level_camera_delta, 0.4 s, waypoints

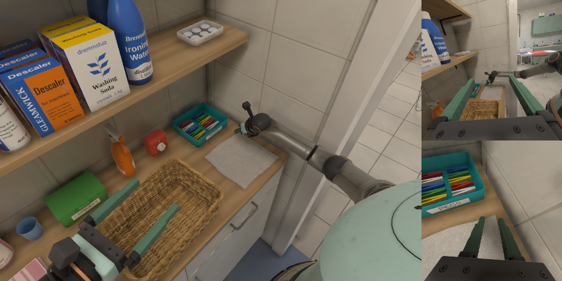R 127 801 812, -21 77 61, 94 0 33, 32. L -107 411 246, 54 7 84, 84 4 -55, 80. Camera 1725, 0 73 68, 100 1 0

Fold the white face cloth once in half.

R499524510500500500500 L500500500
